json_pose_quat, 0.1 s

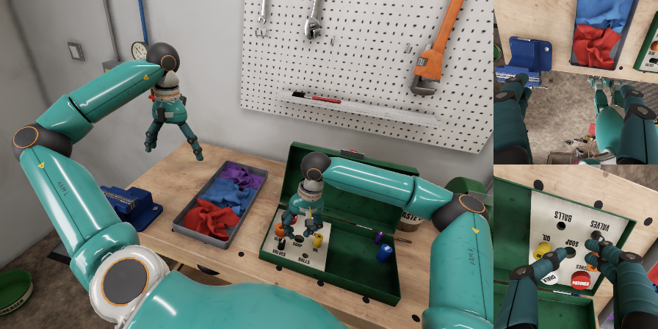R 432 -15 95, 3 1 -100, -25 97 1, 25, tips 0 -22 146, 12 21 146, -12 20 146. L 416 357 297, 0 0 -100, 0 -100 0, 126, tips 0 75 145, 12 -74 147, -12 -74 147. Base. Camera -119 7 665, 81 22 -55, 29 -96 5
{"right": {"position": [0.432, -0.015, 0.095], "rotation": [0.016, -0.125, 0.992, 0.005], "gripper": 0.025, "thumb": [0.000, -0.022, 0.146], "index": [0.012, 0.021, 0.146], "middle": [-0.012, 0.020, 0.146]}, "left": {"position": [0.416, 0.357, 0.297], "rotation": [0.002, 1.000, 0.001, 0.001], "gripper": 0.126, "thumb": [0.000, 0.075, 0.145], "index": [0.012, -0.074, 0.147], "middle": [-0.012, -0.074, 0.147]}, "base": [0.000, 0.000, 0.000]}

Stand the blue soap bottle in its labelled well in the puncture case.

{"right": {"position": [0.440, -0.049, 0.095], "rotation": [0.016, -0.189, 0.982, 0.002], "gripper": 0.028, "thumb": [0.000, -0.023, 0.146], "index": [0.012, 0.022, 0.146], "middle": [-0.012, 0.022, 0.146]}}
